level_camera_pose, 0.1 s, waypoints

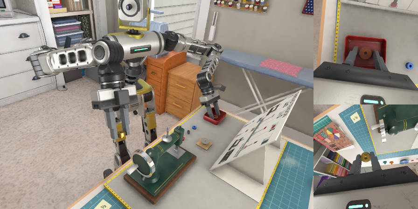R -78 360 407, 17 89 -42, 75 16 64, 27. L 347 615 865, 36 84 -41, -75 0 -66, 47. Base. Camera 1519, 3 55 84, 100 -6 0
R481590352517589458575516564027 L587654466536584459425500434047 B500500500

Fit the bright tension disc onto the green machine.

R480590352517589458575516564018 L587646464536584459425500434047 B501499500
